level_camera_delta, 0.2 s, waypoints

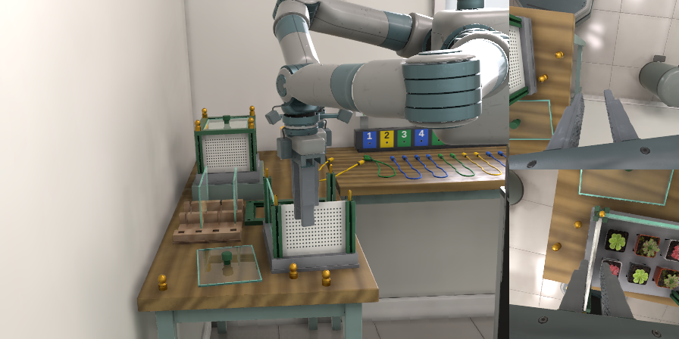R 109 419 1330, 0 100 1, -8 -1 100, 20. L 77 393 1135, 0 100 1, 24 1 -97, 33. Base. Camera 586, -1 25 97, 100 5 0

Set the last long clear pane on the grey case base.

R472479536500483500500 L500500500 B500500500
